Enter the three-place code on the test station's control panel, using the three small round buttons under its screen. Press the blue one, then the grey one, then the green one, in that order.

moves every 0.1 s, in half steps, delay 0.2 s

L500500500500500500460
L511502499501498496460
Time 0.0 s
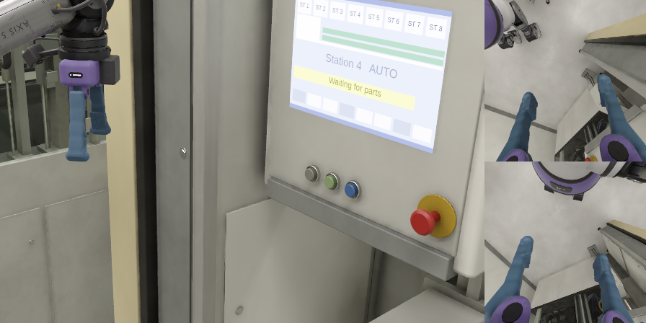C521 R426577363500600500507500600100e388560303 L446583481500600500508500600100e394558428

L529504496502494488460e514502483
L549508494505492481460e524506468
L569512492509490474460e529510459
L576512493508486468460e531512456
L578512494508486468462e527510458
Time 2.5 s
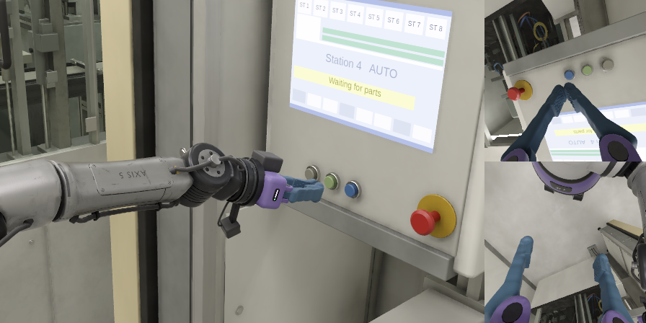C521 R426577363500600500507500600100e388560303 L532602491581529551447499585000e425577411

hold
hold
L503502503
L520516517e525528508
L537530531e548554514
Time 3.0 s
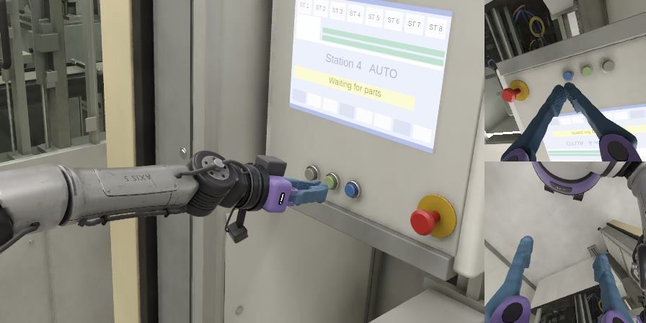C521 R425577363500600500507500600100e388560303 L533602492581526553445500584000e426578413

L546528535e550564521
L543516533e538556529
L529506524e525540529
L520500517e516528521
L514500511e510520516
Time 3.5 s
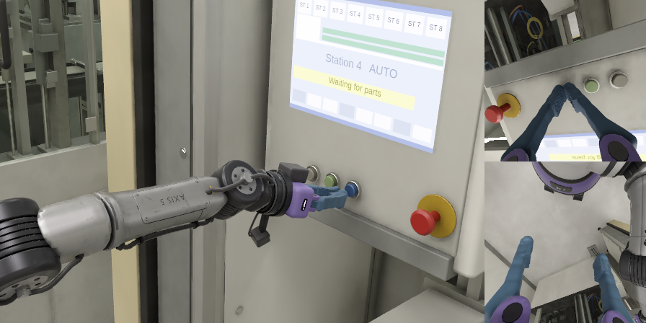C521 R426577363500600500507500600100e388560303 L543608500581527553445500584000e436591418

L511500509e508516512
L506500505
hold
L503500503
hold
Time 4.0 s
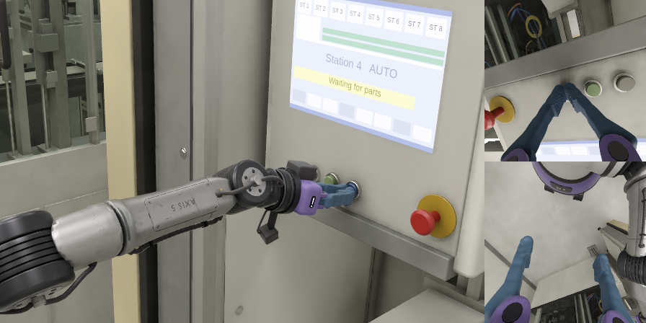C521 R425577363500600500507500600100e388560303 L545608502581526553445500584000e439596422

hold
L488500493
L472500487
L448500506e472454484
L435500532e474460494
L436502556
L447504568
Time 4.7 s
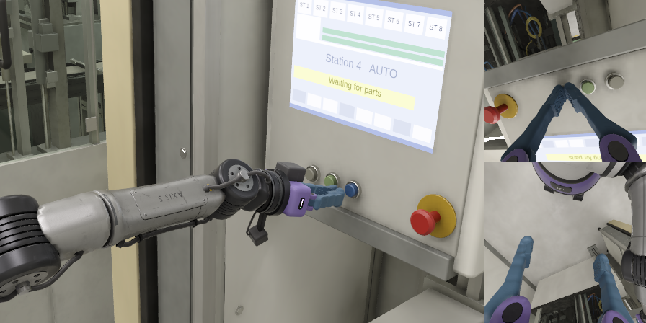C521 R426577363500600500507500600100e388560304 L539608502581526553445500584000e435589419

L472504560
L494500545
L508500528
L514500517
L514500511
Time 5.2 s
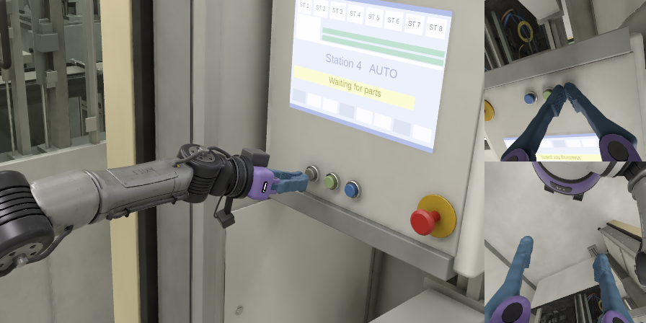C521 R426577363500600500507500600100e388560303 L528608517581526553445500584000e433586426

L511500506
hold
L505500504
hold
hold
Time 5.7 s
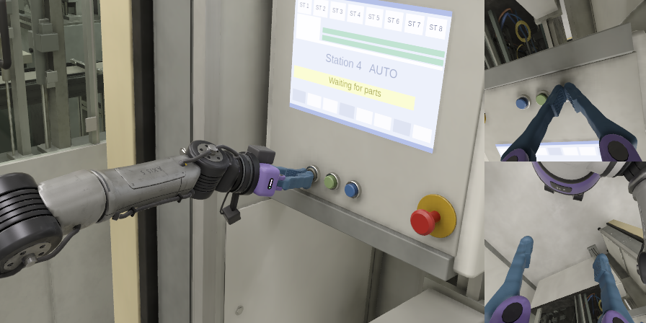C521 R425577363500600500507500600100e388560303 L531608520581526553445500584000e434588430

L493500489
L483500473
L496500458
L515498450
L533500463
L541500482
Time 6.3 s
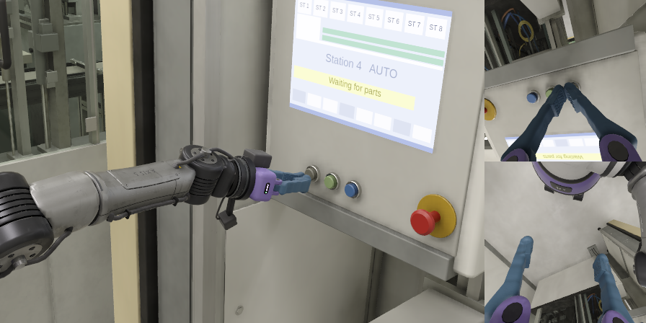C521 R425577363500600500507500600100e388560303 L530608513581526553445500584000e433586424

L533502501
L521500509
L514500511
L511498509
hold
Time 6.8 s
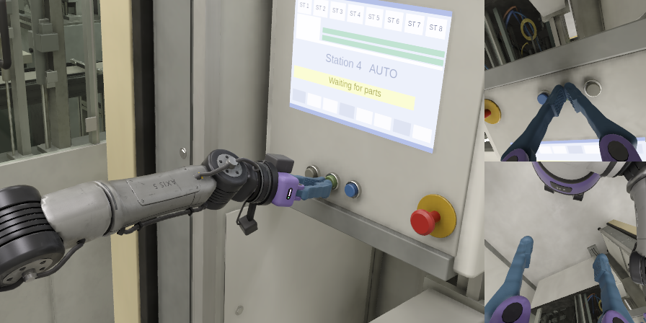C521 R426577363500600500507500600100e388560303 L538608511581526553445500584000e436590425

hold
hold
L486498489
L466496469500500500540e480466455
L444490451500500500540e476464428
L432482441500502500540
